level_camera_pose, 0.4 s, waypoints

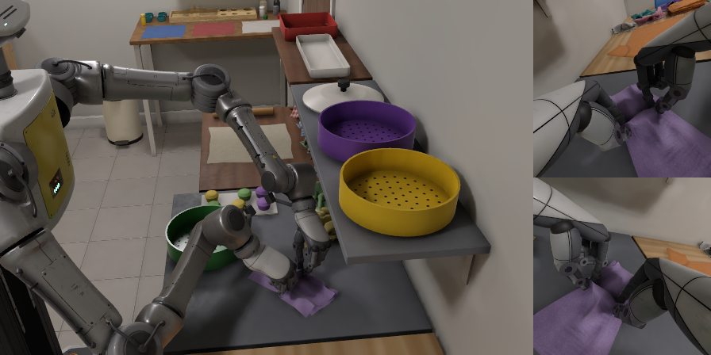R 18 897 922, 13 97 22, 86 0 -50, 0, tips 17 42 133, 18 59 134, 7 49 68, -11 47 60. L 68 896 978, -21 97 -15, -59 0 81, 0, tips 17 -43 133, 18 -59 134, 7 -49 67, -11 -46 61. Base. Camera 919, -1 54 84, 100 3 0
R504724481513597522586500450000t500500500i500500500m500500500r500500500 L517724494479597485441500581000t500500500i500500500m500500500r500500500 B500500500

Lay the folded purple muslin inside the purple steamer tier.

R504721481513597522586500450000t499501500i500499500m500499502r500499502 L517720495479597485441500581000t501490497i502510497m500501501
